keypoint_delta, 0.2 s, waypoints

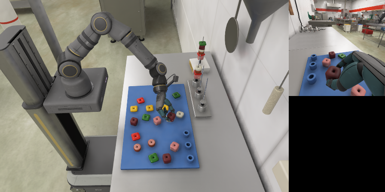R 66 703 559, 54 73 -41, -60 0 -80, 16, tips 13 19 104, 13 58 105, 6 37 57. Base. Camera 794, -5 71 70, 100 7 0

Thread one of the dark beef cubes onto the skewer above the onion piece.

R525468555491500487508500511t500508498i501493498m500500497 B500501500
